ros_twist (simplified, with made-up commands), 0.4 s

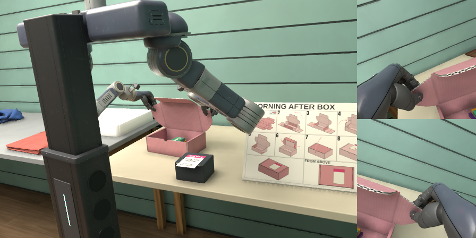R 592 -4 190, 38 34 -86, 92 -6 38, 0, tips 17 40 124, 23 52 126, 4 53 124, -13 47 121, -27 49 109. L 585 308 190, 39 -33 -86, -92 -10 -38, 0, tips 16 -38 123, 20 -51 125, 4 -50 125, -12 -50 121, -28 -49 110. Base. Camera -596 -741 532, 77 59 -25, 59 -81 -8

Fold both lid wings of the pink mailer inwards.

right_twist: {linear: {x: -0.108, y: -0.003, z: -0.066}, angular: {x: -0.07, y: -0.60, z: 0.17}}
right_gripper: {position: 0.000}
right_thumb: {thumb_x: 0.000, thumb_y: 0.000, thumb_z: 0.000}
right_index: {index_x: -0.002, index_y: -0.002, index_z: -0.002}
right_middle: {middle_x: 0.002, middle_y: -0.003, middle_z: -0.001}
right_ring: {ring_x: 0.000, ring_y: 0.000, ring_z: 0.000}
right_little: {little_x: 0.000, little_y: 0.000, little_z: 0.000}
left_twist: {linear: {x: -0.109, y: -0.003, z: -0.066}, angular: {x: 0.10, y: -0.59, z: -0.18}}
left_gripper: {position: 0.000}
left_thumb: {thumb_x: -0.001, thumb_y: 0.001, thumb_z: 0.002}
left_index: {index_x: 0.001, index_y: 0.002, index_z: -0.002}
left_middle: {middle_x: 0.000, middle_y: 0.000, middle_z: 0.000}
left_ring: {ring_x: 0.000, ring_y: 0.000, ring_z: 0.000}
left_little: {little_x: 0.000, little_y: 0.000, little_z: 0.000}
cmd_vel: {linear: {x: 0.000, y: 0.000}, angular: {z: 0.000}}
